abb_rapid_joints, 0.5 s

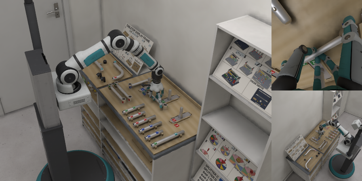R joints 0 58 82 0 40 -11, 669 -5 39, -1 0 -100, 98 19 -1, 14, tips 0 -13 146, 101 -33 139, 7 14 145, -7 14 145, -102 -33 139. Torso joints 719. Base. Camera -228 -1590 1488, 34 72 -60, 91 -42 1
MoveAbsJ [0.5,58.2,82.2,-0.2,39.8,-11.3], vmax, fine, tool0;
g_MoveTo 13.9;
Set_thumb [0.0,-13.2,145.8];
Set_index [101.2,-32.9,138.6];
Set_middle [7.0,14.3,145.1];
Set_ring [-6.5,14.3,145.1];
Set_little [-101.7,-33.1,138.7];
Set_torso [718.8];
Set_base [0.0,0.0,0.0];

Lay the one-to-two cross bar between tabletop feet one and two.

MoveAbsJ [0.1,54.9,82.5,-0.2,42.8,-0.1], vmax, fine, tool0;
g_MoveTo 11.3;
Set_thumb [0.0,18.2,120.3];
Set_index [91.3,-29.6,144.2];
Set_middle [-2.5,-11.2,127.1];
Set_ring [3.0,-11.7,127.1];
Set_little [-92.1,-29.9,143.6];
